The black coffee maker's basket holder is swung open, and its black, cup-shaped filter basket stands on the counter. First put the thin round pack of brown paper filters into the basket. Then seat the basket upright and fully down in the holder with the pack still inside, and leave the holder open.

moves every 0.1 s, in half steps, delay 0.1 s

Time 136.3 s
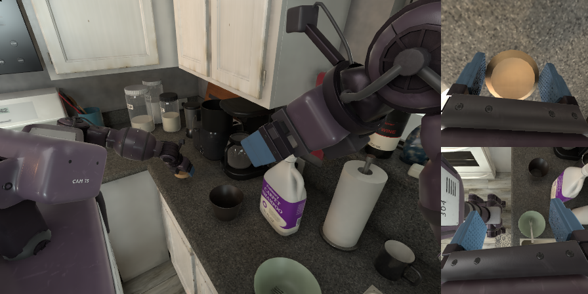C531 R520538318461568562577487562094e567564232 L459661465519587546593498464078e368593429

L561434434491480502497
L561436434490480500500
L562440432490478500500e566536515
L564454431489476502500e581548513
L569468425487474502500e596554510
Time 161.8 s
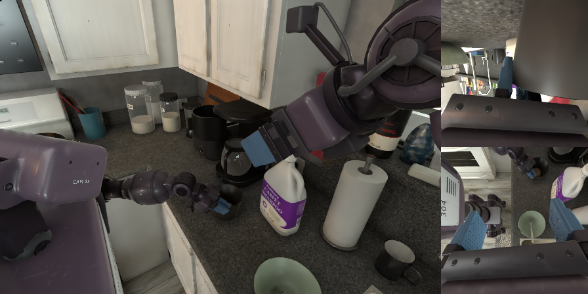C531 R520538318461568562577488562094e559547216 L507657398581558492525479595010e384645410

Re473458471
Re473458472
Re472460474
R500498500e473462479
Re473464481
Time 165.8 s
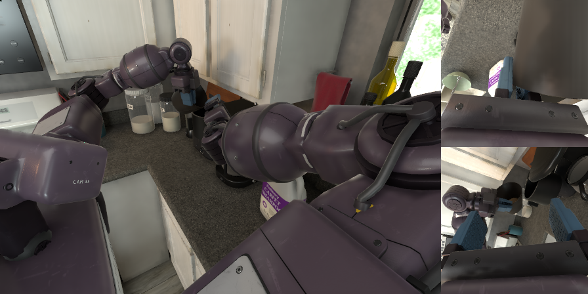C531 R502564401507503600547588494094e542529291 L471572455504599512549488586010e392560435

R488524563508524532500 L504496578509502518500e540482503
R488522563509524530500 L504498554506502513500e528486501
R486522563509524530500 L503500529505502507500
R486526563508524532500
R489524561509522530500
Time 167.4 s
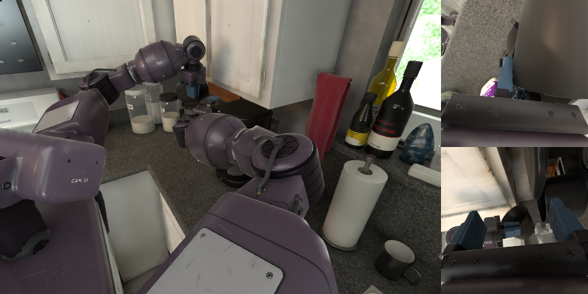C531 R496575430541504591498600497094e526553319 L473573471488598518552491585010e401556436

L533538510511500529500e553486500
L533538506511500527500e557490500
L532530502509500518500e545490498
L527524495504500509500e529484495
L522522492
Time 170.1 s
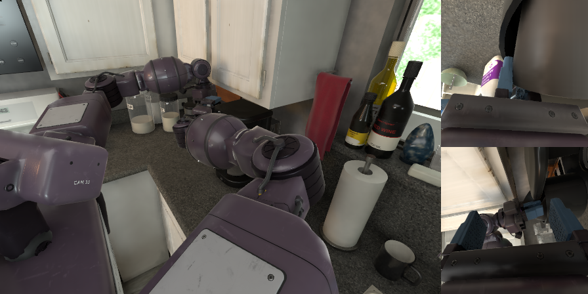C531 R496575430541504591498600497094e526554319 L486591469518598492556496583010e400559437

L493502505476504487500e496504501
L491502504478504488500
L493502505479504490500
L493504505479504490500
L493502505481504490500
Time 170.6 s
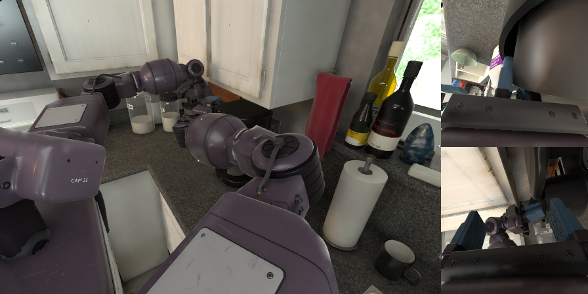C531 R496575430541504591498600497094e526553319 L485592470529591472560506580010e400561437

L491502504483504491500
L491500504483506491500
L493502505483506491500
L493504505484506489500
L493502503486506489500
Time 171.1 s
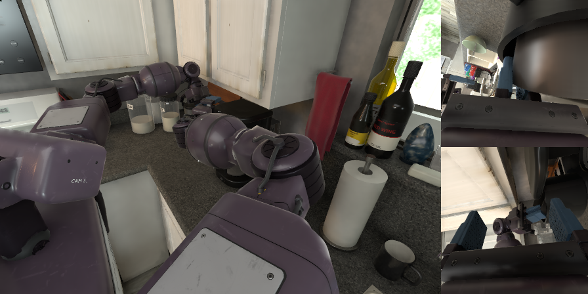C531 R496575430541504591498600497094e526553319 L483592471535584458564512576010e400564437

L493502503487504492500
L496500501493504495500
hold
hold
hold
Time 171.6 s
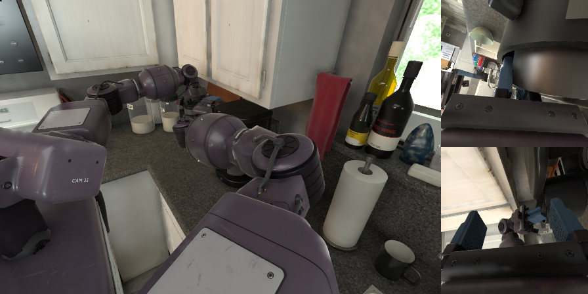C531 R496575430541504591498600497094e526553319 L482593472538577450567514573010e400566438

R503500486 L500500500500500500510
R506500469
R513498439
R520498416e554482449
R525500397e560480438 Le498494498
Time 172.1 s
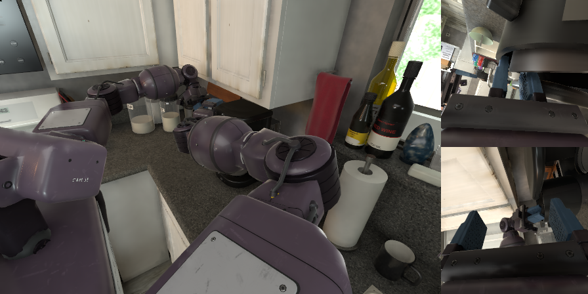C531 R498575419541504591498600497094e534551313 L482593472538577450567514573019e400566438

R525500391e558482431
R525498389e559480426 L498494502
R525502387e552486426 L495492503
R527502387e549488424 L495482507
R525500389e548488419 L492474509
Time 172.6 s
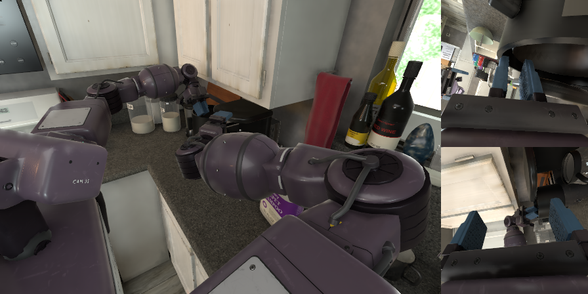C531 R505575391541504591498600497094e548547294 L481591473538577450567514573020e401565438

R522498394e541486420 L492466511
R520502402 L490470508504498503500
R520502428 L494472509509496508500
R513502454 L495472505516496511500
R504500476 L494474501524494515500
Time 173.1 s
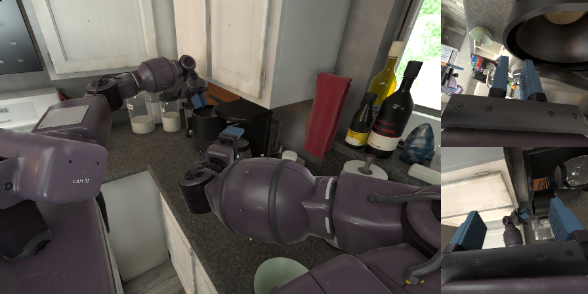C531 R510575370541504591498600497094e556545279 L480584475537581453566513574020e401562437

L492476499529492520500
L494478499532492522500
L496476499532492522500
R502500500 L496476497533492520500
L494476497533492520500
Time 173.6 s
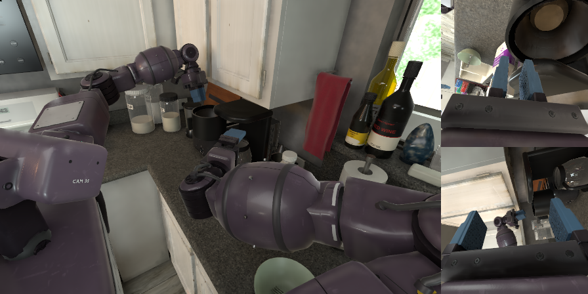C531 R510575368541504591498600497094e557545277 L478577474521596481558503581020e399555436

L494476497532492522500
L494474499530492522500
L496474499529492520500
L496478497527492519500
L496484497522494514500
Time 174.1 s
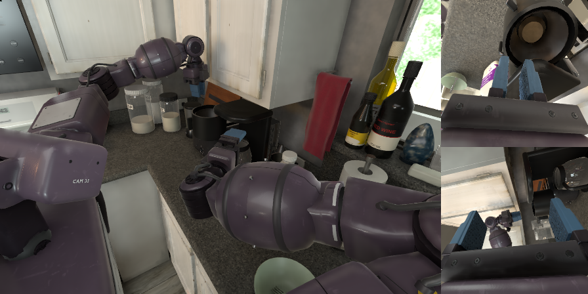C531 R510575368541504591498600497094e557545277 L477572474505600505553493584020e400552435

L498490500513498508500
L498496502505500505500
L500498500502500502500
hold
hold
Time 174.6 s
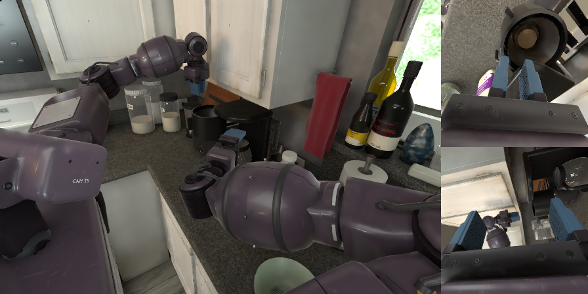C531 R510575368541504591498600497094e557545277 L476570474498599514552489585020e401551435

L503502496505500497540
L508506491509500494540
L515512485516500489540
L521516477523502484540
L526520472528502479540
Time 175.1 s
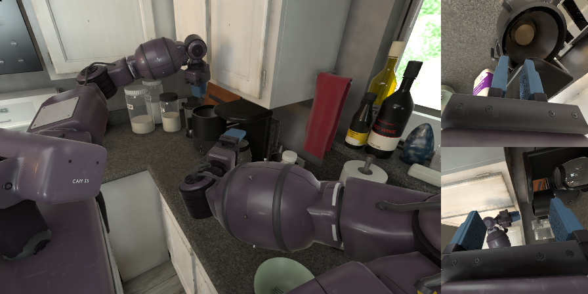C531 R510575368541504591498600497094e557545277 L479571471504597522551479583028e399551435

L528520469531504477527
L528520469531504477500
L530518469531504477500e475496493
L530518469531502477500
L529518467531502477500
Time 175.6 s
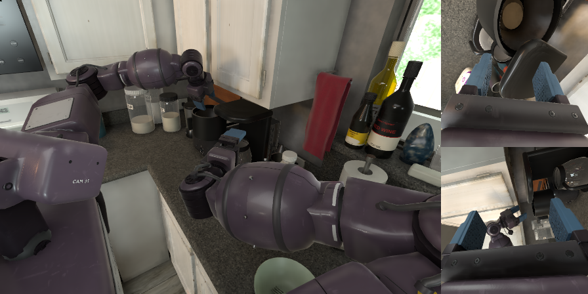C531 R510575368541504591498600497094e557546277 L487577463524583550545445570062e391551433

L528520469531502477500
L528518469531504477500
L529518467531504477500
L529516467531504475500
L529518467531502477500
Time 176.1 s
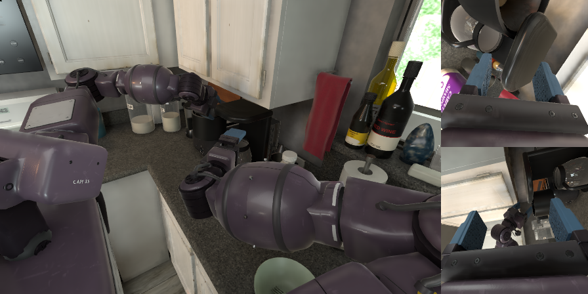C531 R510575368541504591498600497094e557546277 L494581456538563568535422552062e390553433

L529516467531502477500
L529516467533502478500
L526516468533504478500
L526516472531504477500
L522516482531502475500
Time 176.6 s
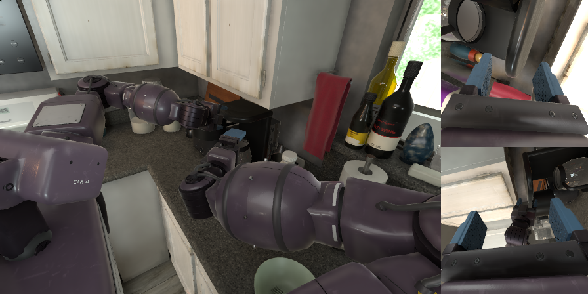C531 R510575368541504591498600497094e557546277 L501585447550529582517404524062e397560436

L521518496531502477500
L519520510528502479500e521532508
L520516524523502484500e518524503
L522512533516502489500e516518503
L529506542509500494500e516512503
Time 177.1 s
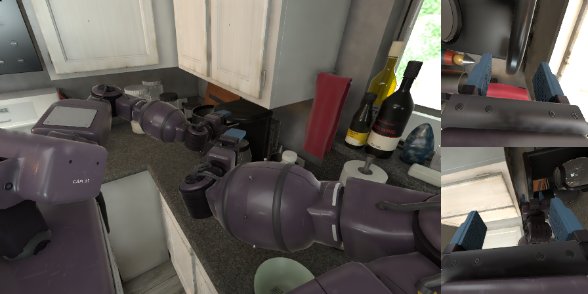C531 R510575368541504591498600497094e557546277 L507590450554502584502400502062e402568438

L532502547505500497500
L532500547
L529502542
L522500533
L512500521
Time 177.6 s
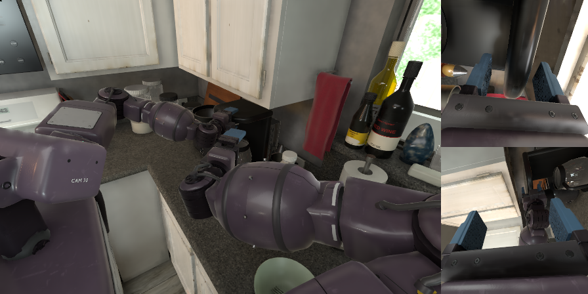C531 R510575368541504591498600497094e557545277 L514590461554500584501400499062e407570439

L504500509
hold
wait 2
L500500500500500500460
L500500500500500500460
L500500500500500500460
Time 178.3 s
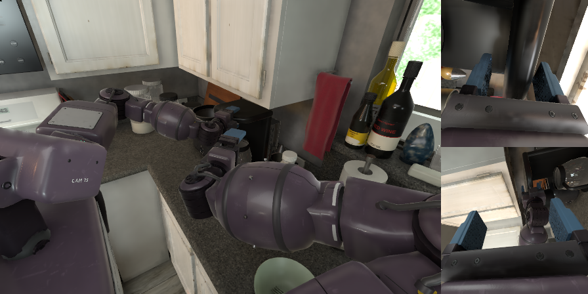C531 R510575368541504591498600497094e557545277 L515590463554500584501400499062e407570439

hold
L500500500500500500460
L500500500500500500462
hold
hold
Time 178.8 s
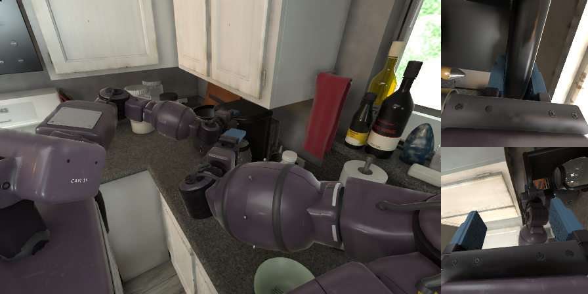C531 R510575368541504591498600497094e557545277 L515589463554500584500400500027e407570439

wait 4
L502504502
L502500502500500502500
L505494505
L508490510497502504500
L511486518497506504500
L509486526499512504500
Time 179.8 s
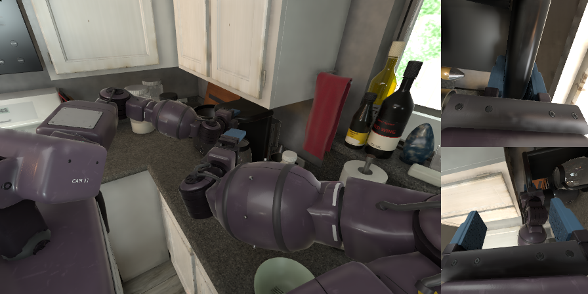C531 R510575368541504591498600497094e557545277 L516589463554501584501400501027e408570439

L509490538500518502500
L510494545500524500500
L508492546500524500500
L506492542500522500500
L505494538500520498500
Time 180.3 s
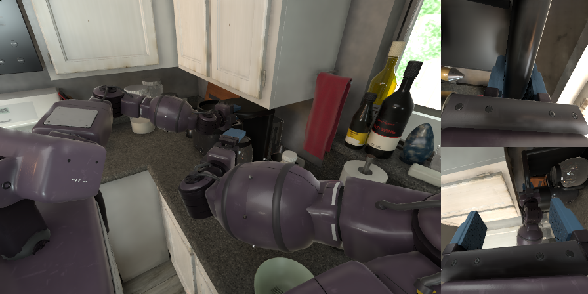C531 R510575368541504591498600497094e557545277 L517588473567503575503400501027e403568438

L502496531500516498500
L499500518500510498500
L497504506500504498500
L496508499
L496510497500500498500
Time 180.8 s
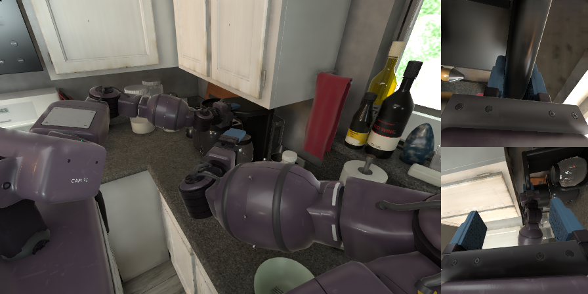C531 R510575368541504591498600497094e557545277 L517588478573501568501400500027e399568438

L498510500
L500510500500500500500
hold
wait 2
L502498502500500500500
hold
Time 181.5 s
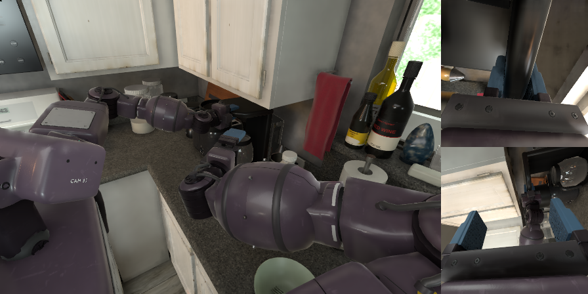C531 R510575368541504591498600497094e557545277 L516589477573500568500400500027e399569438

hold
hold
L500496500
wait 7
L498500500500500500540
L498500500500500500540
L498500500500500500540
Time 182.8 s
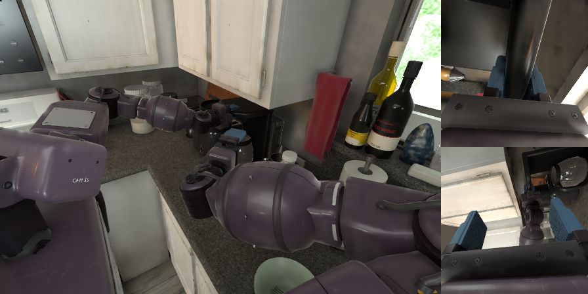C531 R510575368541504591498600497094e557545277 L516589477573500568500400500027e398569438

L500500500500500500540
L500502498500500500540
L500504498500500500540
L500502498500500500530
hold
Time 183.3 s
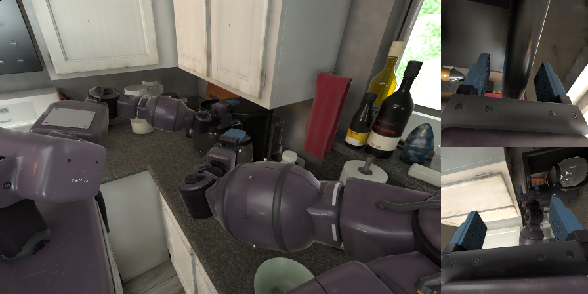C531 R510575368541504591498600497094e557545277 L516589477573500569500400499070e398569438

L500500500
hold
hold
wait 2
L493504495500502502500
L484508487
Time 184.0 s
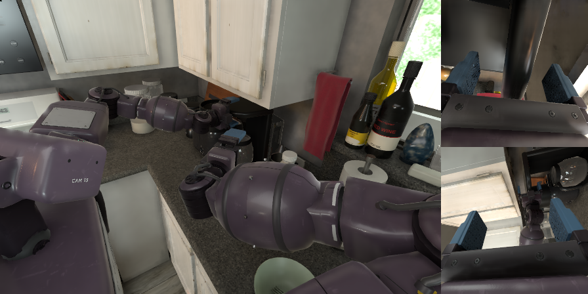C531 R510575368541504591498600497094e557545277 L516589477573500569500400499094e398569438

L465506469
L448502454
L434500441
L427500433
L422500430
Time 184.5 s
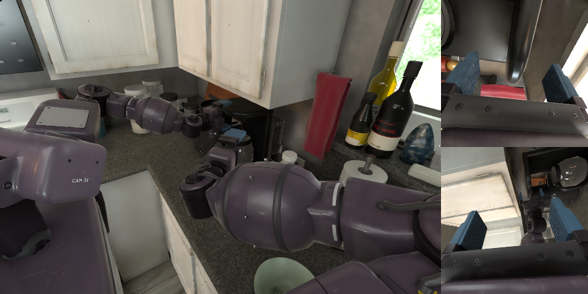C531 R510575368541504591498600497094e557545277 L506590468573500568501400499094e389566436

L422500430
L427498435
L436498441
L451500456
L469500472
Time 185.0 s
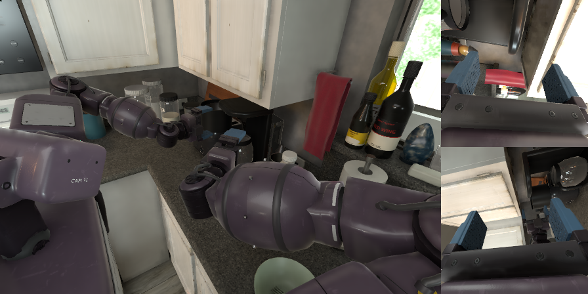C531 R510575368541504591498600497094e557545277 L488590451573500568501400499094e374557429

L484502487
hold
hold
hold
hold
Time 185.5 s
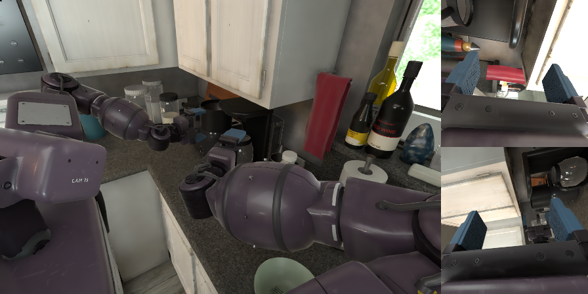C531 R510575368541504591498600497094e557545277 L483590447573500568501400499094e371555427

hold
hold
hold
hold
hold
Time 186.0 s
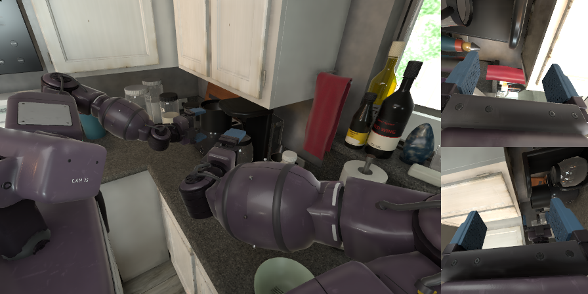C531 R510575368541504591498600497094e557545277 L483590447573500568501400499094e371555427

done
